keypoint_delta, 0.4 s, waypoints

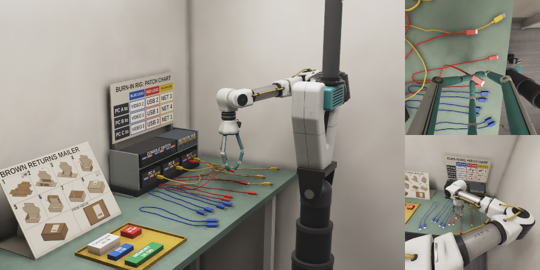R 111 671 2073, 3 100 -8, 46 -8 -88, 10, tips 0 -10 199, 16 4 201, -7 4 199. Base. Camera 781, 0 25 97, 100 0 0

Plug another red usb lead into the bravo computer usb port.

R459493538502501492465500495t500506498i475491491m523495491 B500500500
